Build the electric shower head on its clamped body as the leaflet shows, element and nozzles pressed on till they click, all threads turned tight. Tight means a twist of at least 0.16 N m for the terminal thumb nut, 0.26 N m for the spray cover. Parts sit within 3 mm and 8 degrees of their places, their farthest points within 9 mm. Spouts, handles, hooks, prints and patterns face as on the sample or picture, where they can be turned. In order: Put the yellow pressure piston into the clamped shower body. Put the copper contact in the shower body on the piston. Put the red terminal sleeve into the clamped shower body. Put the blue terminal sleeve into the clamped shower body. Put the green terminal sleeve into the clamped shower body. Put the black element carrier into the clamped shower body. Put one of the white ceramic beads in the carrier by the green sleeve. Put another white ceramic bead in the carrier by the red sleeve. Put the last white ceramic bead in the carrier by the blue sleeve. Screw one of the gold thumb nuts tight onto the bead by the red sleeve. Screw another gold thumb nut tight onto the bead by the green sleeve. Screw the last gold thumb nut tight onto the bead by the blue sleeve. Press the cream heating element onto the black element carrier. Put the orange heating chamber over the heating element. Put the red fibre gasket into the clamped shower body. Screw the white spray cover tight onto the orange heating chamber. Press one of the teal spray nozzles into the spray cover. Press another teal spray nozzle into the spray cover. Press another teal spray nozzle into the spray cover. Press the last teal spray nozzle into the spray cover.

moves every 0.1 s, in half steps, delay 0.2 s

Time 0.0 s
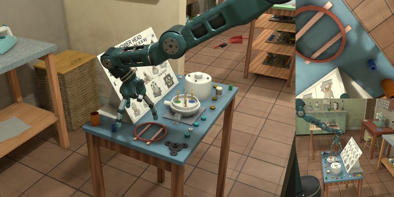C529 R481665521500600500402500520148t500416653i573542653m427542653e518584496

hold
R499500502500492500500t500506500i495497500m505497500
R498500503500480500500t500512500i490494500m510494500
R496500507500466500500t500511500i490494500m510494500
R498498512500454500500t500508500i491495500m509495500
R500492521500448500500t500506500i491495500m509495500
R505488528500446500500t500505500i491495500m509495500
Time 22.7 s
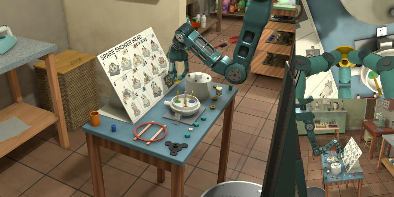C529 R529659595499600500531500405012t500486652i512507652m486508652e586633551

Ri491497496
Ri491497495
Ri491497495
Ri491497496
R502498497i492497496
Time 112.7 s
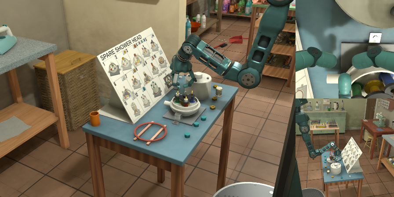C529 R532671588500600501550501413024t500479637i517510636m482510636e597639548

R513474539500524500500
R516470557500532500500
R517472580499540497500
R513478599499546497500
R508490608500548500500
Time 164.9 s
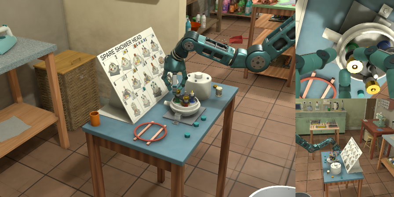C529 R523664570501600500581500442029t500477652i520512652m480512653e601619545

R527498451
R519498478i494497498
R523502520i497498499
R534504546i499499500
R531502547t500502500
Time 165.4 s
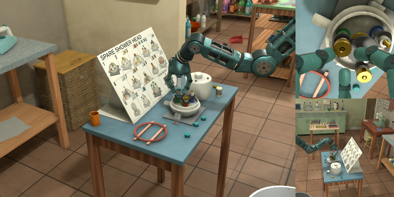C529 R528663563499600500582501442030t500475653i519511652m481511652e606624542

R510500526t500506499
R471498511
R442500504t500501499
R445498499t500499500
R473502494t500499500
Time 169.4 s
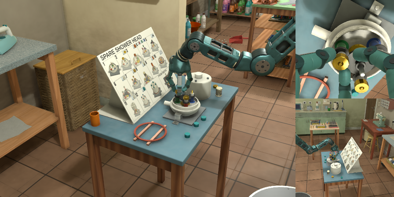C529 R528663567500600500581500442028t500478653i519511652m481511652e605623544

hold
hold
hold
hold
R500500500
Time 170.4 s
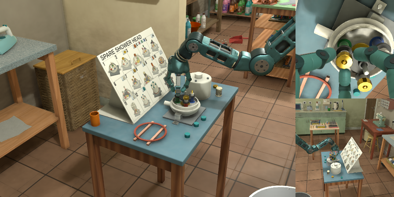C529 R527664568500600500581500442029t500477653i520511652m480511652e604622544

R514500455
R523502455i496498499
R520500481i494497499
R528500520i497498500
R535500547i499500500
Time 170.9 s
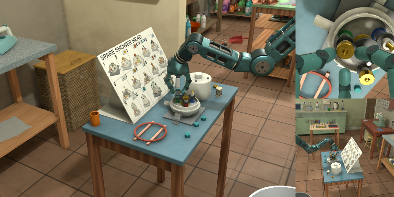C529 R527663563500600500581500442030t500477653i521512652m480512652e604623542

R529502546t500504499
R509502525t500507498
R471498511t500503499i501500500
R442500504t500500499
R445498499t500499500m503498499
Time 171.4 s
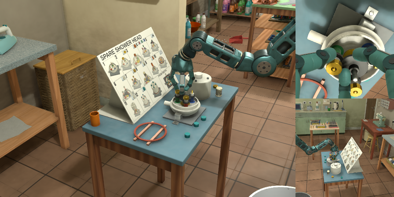C529 R531664570501600499581499442030t500478652i519511652m477513653e606623545

R473500494m506496498
R506500469
R525498447m501500500
R526500453
R519498478i495497498
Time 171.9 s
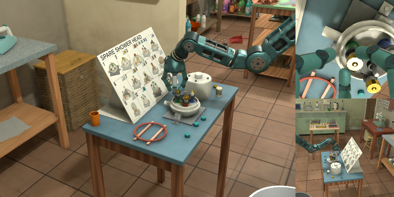C529 R526664566500600500581500442032t500477652i524514654m481511652e603622543

R523500520i498499499
R531504547
R514504536t500504499
R489500508498496499500
R479498493500478500500t500504499
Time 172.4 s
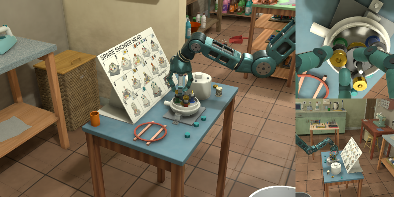C529 R531664568500600500582500442029t500475653i519511652m480511652e607625544

R487504495502462501500t500501500
R496506500500470500500
R499502502500488500500t500499500
hold
hold
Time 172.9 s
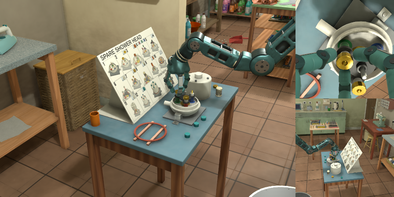C529 R528664568500600500592500460028t500478652i519511652m480511652e606623545

hold
hold
R498500499
R499502497
hold
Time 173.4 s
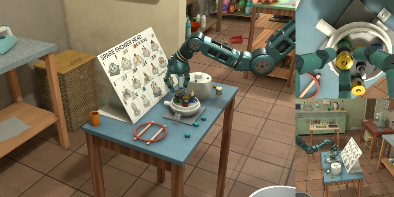C529 R528664567500600500591500460028t500477652i519511652m480511652e606623545

hold
hold
Rt500505500i497498500m504498500
hold
Rt500505500i497498500m504497500
Rt500499500i501500500m505497500
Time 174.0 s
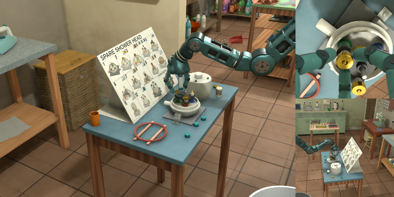C529 R528664567500600500591500460024t500480652i518510652m482510653e606623545

Rt500499500
Rt500508497i492495496m508496496
Rt500518492i480488489m519489487
Rt500521489i476486485m523487483
R501498503500510500500t500522488i473485482m526485481
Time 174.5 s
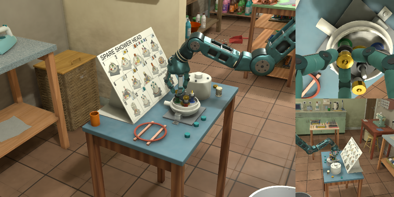C529 R528664567500600500591500460018t500482652i516509652m487508652e606623545

R501498503500530500500t500523487i472484480m527485480
R501498503500544500500t500525485i469482477m529483477
R502498501500548500500t500528482i466480473m532482473
R502498501500548500500t500529481i464480471m533481471
R503498502500550500500
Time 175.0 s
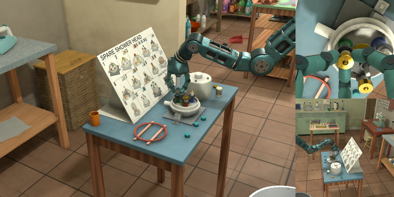C529 R527665567500600500577500437016t500484652i516509651m487507651e604622543

R503496502500540500500t500528482m533481472
hold
hold
hold
R504496500500520500500
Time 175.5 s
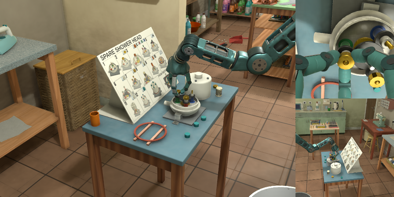C529 R527665567500600500559500419016t500484651i516509651m488507651e602621542

R504496500500538500500
R504498500501530498500
hold
Rm533482472
Ri463480470m533482472
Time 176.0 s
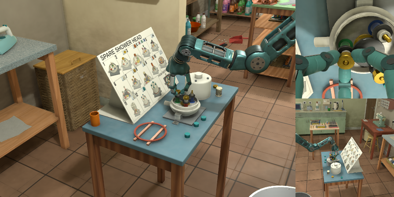C529 R527665567500600500543500410016t500484651i516509651m488507651e599619541

Rt500522488i471484480m526486481
Rt500508497i489494495m510495495
Rt500499500i500500501m499500500
Ri501500500
Rt500499499i501501499m499500499
Rt500499499i502501499m499500499
hold
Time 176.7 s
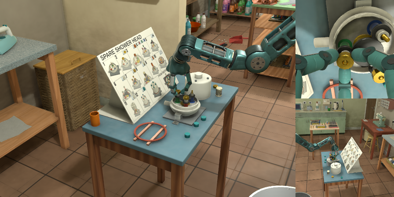C529 R527664567500600500543500410022t500481652i518510652m485509652e599619541

Ri501500500
R500498500500496500500i499499500
R500498500500472500500
R500498500500446500500
R502496501499434502500
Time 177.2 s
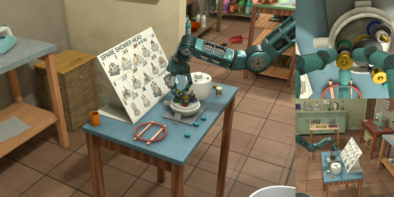C529 R527664567500600500550500414023t500479652i518511651m484509651e600619542

R499496502499436502500
R483498509500460500500m501499500
R471500511500484500500
R485500485
R511500456
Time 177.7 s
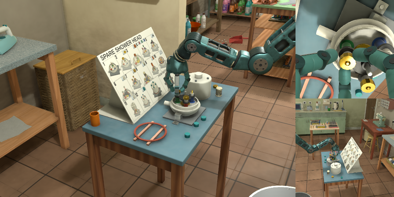C529 R525664569500600500582500442026t500480651i521512653m483510652e602620544

R521500454i494496498
R519498478i491495497
R526500519
R534502546i498499499
R533504551
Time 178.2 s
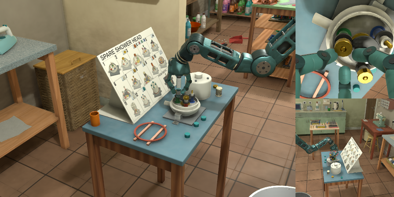C529 R528663563499600500582501443022t500478652i516509651m485509652e606624542

R518504533t500508498i502501501
R477498517t500507498
R444498505t500502499m502499499
R443498500
R466502495t500499500m509495496
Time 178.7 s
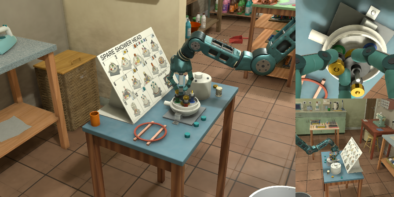C529 R528663570500600499582500443027t500481651i517510652m477513654e603621545

R500502470m507496497
R525496447i498499499m502499499
R530498446i496498498m499500500
R520498468i493496497m498501501
R524502514i496497498
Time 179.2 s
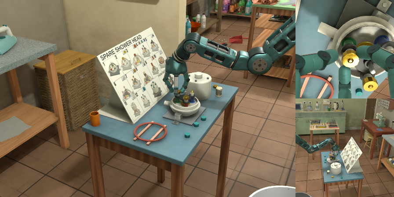C529 R527663564500600500582500442023t500480651i521512652m486508651e604623542

R529504546i498499500
R515504543
R496502523499500497500t500505498i501500500
R487498499500480500500t500506498i501501500
R491502495502462501500t500504499m502499499
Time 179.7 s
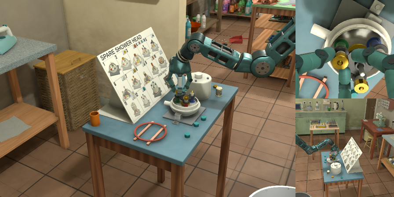C529 R529664568500600499582500443024t500478652i517510651m483510652e606623544

R496504495500470500500t500502500
Rm502499499
hold
R502500501
hold
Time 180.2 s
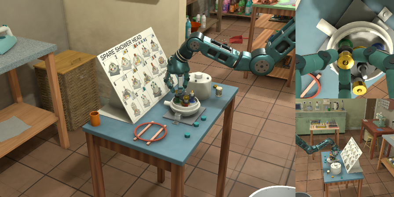C529 R527664567500600500591500459022t500481652i518510651m484509651e606623545

Rt500499500i500500501m498501501
Rt500498501i498499501
hold
Ri496498500
Rt500506498i493496497m507496497
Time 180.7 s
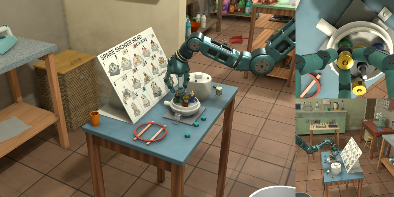C529 R528664567500600500591500459024t500479652i518510652m483510652e606623545

Rt500518492i479488487m521488488
Rt500526485i469482476m531482477
Rt500520489i475485482m524486484
R501498498500502500500
R501498498500520500500t500521488i472484479m526485481
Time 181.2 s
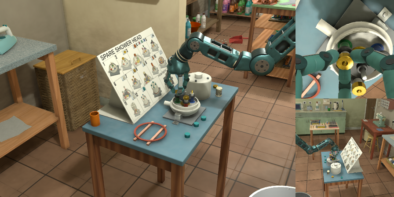C529 R528664567500600500591500459017t500482651i515509651m486508651e606623545

R501498498500538500500t500524485i469482475m529483477
R501498498500546500500t500527483i466480472m532482474
R499498497500550500500m533482473
R499498497500550500500t500526484i468481473
R497498496502546501500
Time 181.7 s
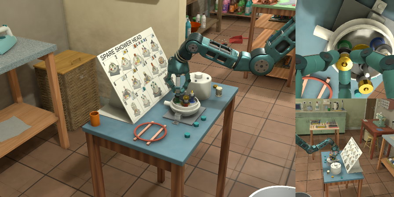C529 R528665568500600500575500433016t500483651i514508651m485509651e604622543

R497498496502530501500
hold
R497496496500504500500
hold
hold
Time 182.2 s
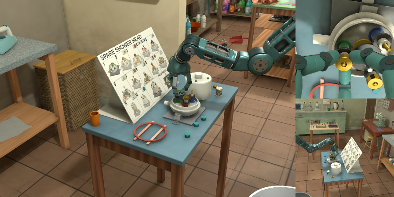C529 R528664568500600500559500419017t500483651i514508651m485509651e602621542

R497498496500522500500
R497498496500538500500
R497498498500530500500
hold
Rt500528483i469483475m531483474
